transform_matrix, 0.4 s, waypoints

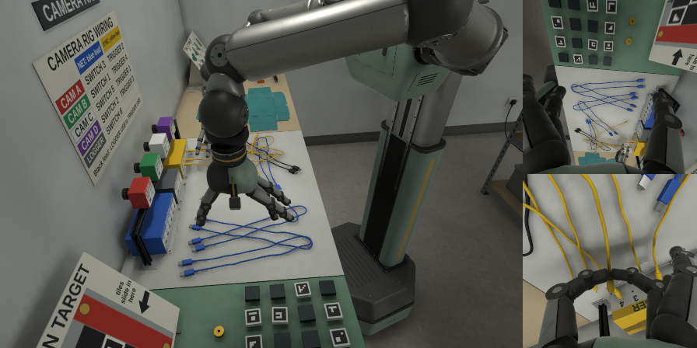R 545 -426 65, 16 5 -99, 65 75 14, 0, tips 0 -10 129, 23 88 139, 0 8 131, -23 89 139. L 645 280 334, 1 0 -100, 94 -33 1, 126, tips 0 76 145, 23 -102 129, 0 -74 147, -23 -102 129. Base. Camera 748 715 791, -27 -74 -62, -92 38 -5
right matrix: -0.743 0.650 0.160 0.545 0.663 0.747 0.046 -0.426 -0.090 0.141 -0.986 0.065; gripper: 0.000; thumb: 0.000 -0.010 0.129; index: 0.023 0.088 0.139; middle: 0.000 0.008 0.131; ring: -0.023 0.089 0.139
left matrix: 0.328 0.945 0.007 0.645 0.945 -0.328 -0.003 0.280 0.000 0.007 -1.000 0.334; gripper: 0.126; thumb: 0.000 0.076 0.145; index: 0.023 -0.102 0.129; middle: 0.000 -0.074 0.147; ring: -0.023 -0.102 0.129
base: 0.000 0.000 0.000

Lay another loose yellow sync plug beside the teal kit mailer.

right matrix: -0.385 0.908 0.164 0.474 0.919 0.394 -0.027 -0.469 -0.089 0.141 -0.986 0.078; thumb: 0.000 -0.007 0.127; middle: 0.000 0.002 0.128
left matrix: 0.328 0.945 0.008 0.645 0.945 -0.328 -0.003 0.279 0.000 0.009 -1.000 0.335; index: 0.023 -0.102 0.130; ring: -0.023 -0.102 0.130
